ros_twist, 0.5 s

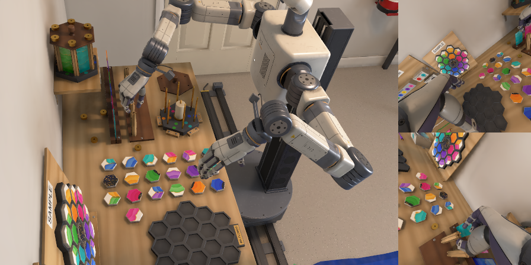R 630 95 157, 0 0 -100, 86 51 0, 16, tips 15 25 124, 15 68 125, 7 44 74, -10 40 66, -21 39 60. L 429 499 308, 0 0 -100, -100 0 0, 96, tips 15 12 123, 21 -106 124, 4 -106 125, -13 -107 122, -28 -104 102. Base. Camera 732 1134 1197, -22 -64 -74, -97 21 11

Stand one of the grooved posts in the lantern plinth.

right_twist: {linear: {x: 0.002, y: -0.001, z: -0.053}, angular: {x: 0.00, y: 0.00, z: 0.00}}
right_gripper: {position: 0.011}
right_thumb: {thumb_x: 0.000, thumb_y: 0.003, thumb_z: 0.000}
right_index: {index_x: 0.000, index_y: -0.002, index_z: 0.000}
right_middle: {middle_x: 0.000, middle_y: -0.002, middle_z: 0.000}
right_ring: {ring_x: 0.000, ring_y: 0.000, ring_z: -0.002}
right_little: {little_x: -0.003, little_y: 0.000, little_z: 0.000}
left_twist: {linear: {x: 0.000, y: 0.000, z: 0.000}, angular: {x: 0.00, y: 0.00, z: 0.00}}
left_gripper: {position: 0.096}
left_thumb: {thumb_x: 0.000, thumb_y: 0.000, thumb_z: 0.000}
left_index: {index_x: 0.000, index_y: 0.000, index_z: 0.000}
left_middle: {middle_x: 0.000, middle_y: 0.000, middle_z: 0.000}
left_ring: {ring_x: 0.000, ring_y: 0.000, ring_z: 0.000}
left_little: {little_x: 0.000, little_y: 0.000, little_z: 0.000}
cmd_vel: {linear: {x: 0.000, y: 0.000}, angular: {z: 0.000}}
